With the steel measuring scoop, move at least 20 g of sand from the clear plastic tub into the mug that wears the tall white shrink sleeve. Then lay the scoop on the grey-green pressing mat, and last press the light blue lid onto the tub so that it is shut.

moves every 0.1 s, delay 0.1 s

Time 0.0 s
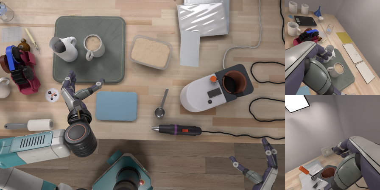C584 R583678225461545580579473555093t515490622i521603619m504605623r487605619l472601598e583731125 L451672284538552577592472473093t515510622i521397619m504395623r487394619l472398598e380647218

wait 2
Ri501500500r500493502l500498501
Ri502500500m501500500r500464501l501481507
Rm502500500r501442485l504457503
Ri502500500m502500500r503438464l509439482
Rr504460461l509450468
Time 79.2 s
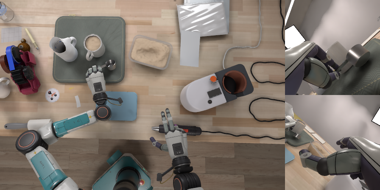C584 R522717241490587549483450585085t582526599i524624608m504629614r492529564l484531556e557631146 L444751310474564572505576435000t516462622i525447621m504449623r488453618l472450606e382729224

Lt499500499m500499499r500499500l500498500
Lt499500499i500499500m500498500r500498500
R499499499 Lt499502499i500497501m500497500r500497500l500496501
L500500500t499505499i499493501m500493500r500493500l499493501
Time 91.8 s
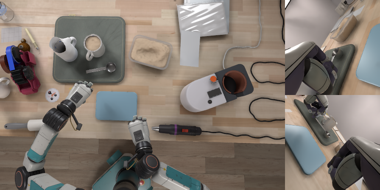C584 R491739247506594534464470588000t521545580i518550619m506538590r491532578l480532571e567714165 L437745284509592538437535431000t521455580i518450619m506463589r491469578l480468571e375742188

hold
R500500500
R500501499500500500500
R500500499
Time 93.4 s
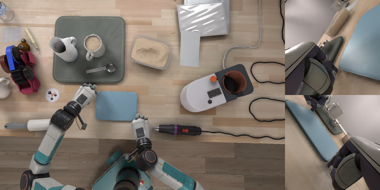C584 R492761249507593536468468589000t521545580i518550619m506538590r491532578l480532571e563729161 L438761283509592538437535431000t521455580i518450619m506463589r491469578l480468571e378748182

R496501502 L504501497
R498501502 L504501499
L503501499
hold
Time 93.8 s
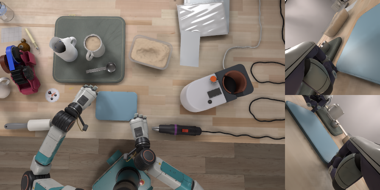C584 R491761250507593536468468589000t521545580i518549619m506538590r491532578l480532571e562729161 L440762282509592538437535431000t521455580i518450619m506463589r491469578l480468571e379748181

Ri500502501 L500501500499500500500
Li499500500
L500501500
R498502501500500501500 L500501499
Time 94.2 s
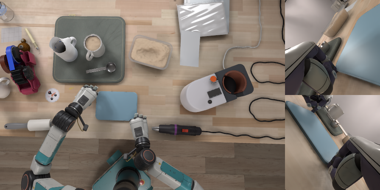C584 R491761250507593536468468589000t521545580i518549619m506538590r491532578l480532571e562729161 L440762282510592537437535431000t521455580i518450619m506463589r491469578l480468571e379748182

R497502502501500502500 L501501499499500499500
R497502501503500504500i499503501 L502501499497500496500
R498502501505500507500 L502501499495500493500
R498502500506499510500i499505502 L501501500493500490500i500501500
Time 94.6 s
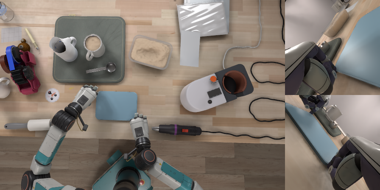C584 R490761250502592540470462588000t521545580i518546618m506538590r491532578l480532571e562733159 L440762282514593534439535429000t521455580i518450619m506463589r491469578l480468571e379748182

R499503499507499512500i499506502 L501501500491501488500
R498503499509500512500i499507502 L500501500491501487500
R498502500509500512500 L500500500491500488500
R498499500507500511500i498508502 L501498500492500490500
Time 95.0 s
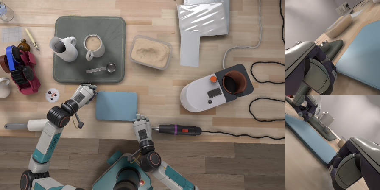C584 R490762250488586549477449583000t521545580i518547618m506538590r491532578l480532571e563740152 L440762282529593524445537425000t521455580i518450619m506463589r491469578l480468571e378748182

R498495500506500508500i498508503 L501495500494501492500i500502499
R498490500504500505500i498509503e500501496 L501489499497501495500
R498486500e503494503 L502485498499500497500
R498486501 L503487498i500502499
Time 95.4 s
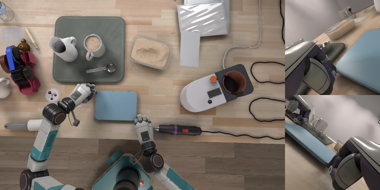C584 R490759250480581555483442579000t521545580i518548619m506538590r491532578l480532571e562745146 L440759282538591517448537423000t521455580i518451619m506463589r491469578l480468571e378747184

R497490501i498508502 L502491499i500501500
R496493500 L501494498i500502500
R496496500i498509502 Li500501500
Ri498511503 Li500501500
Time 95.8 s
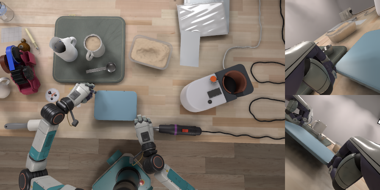C584 R490756250480581555483442579000t521545580i518549618m506538590r491532578l480532571e563743147 L440756282539591517449537423000t521455580i518451619m506463589r491469578l480468571e377746185

Ri498513503
Ri498508502 Li499500500
Ri499507502
Ri499506502
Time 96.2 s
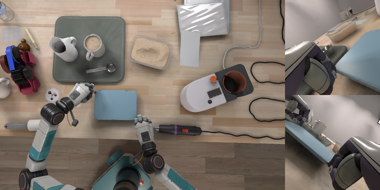C584 R491756250480581555483442579000t521545580i518551619m506538590r491532578l480532571e563743147 L440756282539591517449537422000t521455580i518451619m506463589r491469578l480468571e377746185

Ri499506502 L503499498i500501500
Ri499505502
R498497501i498508503 L504498500
R499494503i499503502 L505495502500501500500
R501490507501500500500i500501501 L507491506
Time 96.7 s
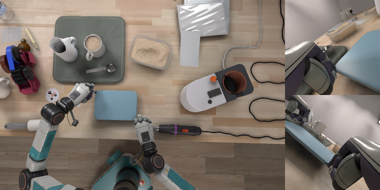C584 R491756250480581555483442579000t521545580i518549619m506538590r491532578l480532571e564742147 L440755282539591517449537423000t521455580i518450619m506463589r491469578l480468571e377746186

R503486511501501500500i500499500 L510487510
R506482514501503500500i500502500 L513483515501502499500
R510479518501504500500i499504501 L517480521
R512478522501504500500i499504501 L520479526501502499500
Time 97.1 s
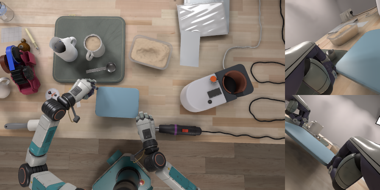C584 R493751254481580556485441579000t521545580i519545617m506538590r491532578l480532571e564740150 L443751287539590517448537423000t521455580i518450619m506463589r491469578l480468571e377744192

R514478525501504499500 L521479528501503499500
R514481526501505499500i499504502e498483517 L522482530501503499500
R515485527501505499500i499504502 L523485532501502499500
R516489528501505499500i499503501 L524489533501502499500
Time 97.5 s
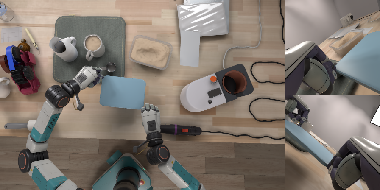C584 R500742266487580558490440580000t521545580i519544617m506538590r491532578l480532571e563732158 L453742301541590517445539426000t521455580i518450619m506463589r491469578l480468571e380737213

R516491529502506500500 L525492533502503499500
R516493529502506500500 L525494533502503499500
R516495529501505500500i499503502e491489515 L525496533501503499500
R517497529501505499500e495480517 L526497534
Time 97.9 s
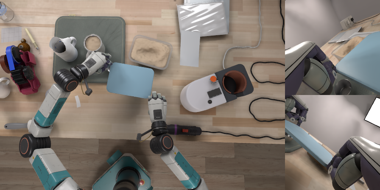C584 R508740278492579560496439579000t521545580i519542616m506538590r491532578l480532571e560729164 L463739316543589516443540429000t521455580i518450619m506463589r491469578l480468571e386729229

R516498529501506500500i499503502e495475519 L526498534501502500500
R515499529501506500500e493474519 L524499533501503500500
R514499528501505500500i500503501e490476519 L523500532e528486528
R514499528500505500500i499503501e486483517 L522500532500502499500e535497524
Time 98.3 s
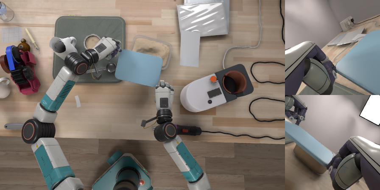C584 R516740289497579561502439579000t521544580i519544617m506538589r491532578l480532571e558721169 L472739329543589515440540431000t521455580i518450619m506463589r491469578l480468571e393721239

R514499528500505500500i499504501e481490517 L522500532500502499500e543505523
R514500527501505500500i499504501e479493516 L523501530501502499500
R512499522501504500500i499505501e480494514 L520500525501502500500
R507498517500503500500i499505501 L516499518
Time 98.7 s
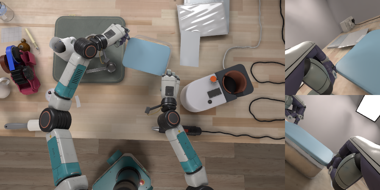C584 R523741301502579561508439579000t521544580i518545618m506538589r491532578l480532571e551715176 L481740344544589514438541433000t521455580i518450619m506463589r491469578l480468571e410722250

R504498512500502500500i499506501 L512499512
R503499508501502500500i499506501 L510501507500501500500
R501498504i499506501 L507500503
Ri499506501
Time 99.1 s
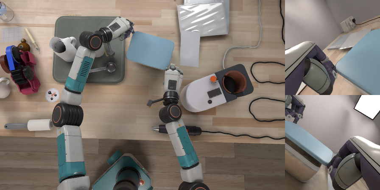C584 R526741307504579561511439578000t521545580i518547618m506538589r491532578l480532571e546714179 L486741350544589513437541434000t521455580i518450619m506463589r491469578l480468571e422721254

Ri499506501
Ri499506501
R496499501500499501500i499506501
R495500501499499502500i499506501 L500501498499500500500
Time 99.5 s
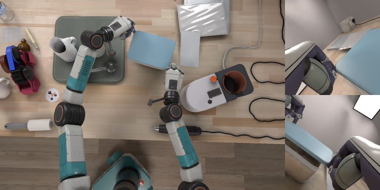C584 R527741307505579561511438578000t521545580i518548619m506538589r491532578l480532571e545714179 L486741351544589513437541434000t521455580i518450619m506463589r491469578l480468571e423720254

R495502501i499506501 L500504498498500501500
R495506500498500503500i499505501 L501507498497501503500
R496508500497500504500 L502508497497501503500i500502499
R496507501 L502508497498500502500
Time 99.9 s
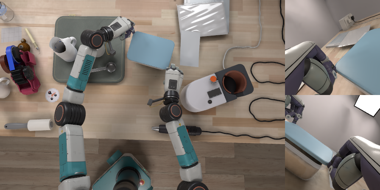C584 R526743307502581559514441580000t521545580i518548619m506538589r491532578l480532571e545714180 L486743350541591511436537433000t521455580i518450619m506463589r491469578l480468571e423720255

R496506501499499501500i499508502 L502508498
R495505500i498509502 L502507498i500501500
R495503500i500503501 L502505498i500499500
R495502500i500499500 L501503497
